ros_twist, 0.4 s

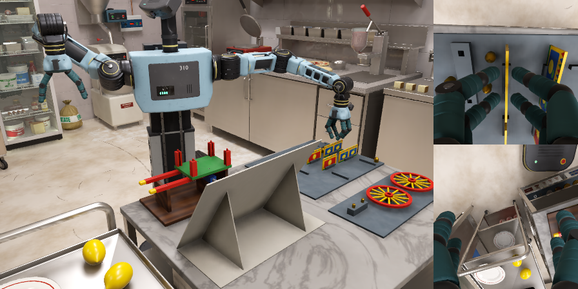R 263 -393 365, 0 0 -100, 0 100 0, 112, tips 19 -66 131, 19 66 131, -19 66 131, -19 -66 131. L 239 676 86, 0 0 -100, 93 38 0, 12, tips 18 14 131, 19 -15 131, -19 -14 131, -19 14 131. Base. Camera 1523 -227 645, -90 25 -37, 28 96 -2

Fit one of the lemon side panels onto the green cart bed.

right_twist: {linear: {x: 0.000, y: 0.000, z: 0.000}, angular: {x: 0.00, y: 0.00, z: 0.00}}
right_gripper: {position: 0.112}
right_thumb: {thumb_x: 0.000, thumb_y: 0.000, thumb_z: 0.000}
right_index: {index_x: 0.000, index_y: 0.000, index_z: 0.000}
right_middle: {middle_x: 0.000, middle_y: 0.000, middle_z: 0.000}
right_ring: {ring_x: 0.000, ring_y: 0.000, ring_z: 0.000}
left_twist: {linear: {x: 0.003, y: 0.002, z: -0.041}, angular: {x: 0.00, y: 0.00, z: 0.00}}
left_gripper: {position: 0.013}
left_thumb: {thumb_x: 0.000, thumb_y: 0.000, thumb_z: 0.000}
left_index: {index_x: 0.000, index_y: 0.000, index_z: 0.000}
left_middle: {middle_x: 0.000, middle_y: 0.000, middle_z: 0.000}
left_ring: {ring_x: 0.000, ring_y: 0.000, ring_z: 0.000}
cmd_vel: {linear: {x: 0.000, y: 0.000}, angular: {z: 0.000}}
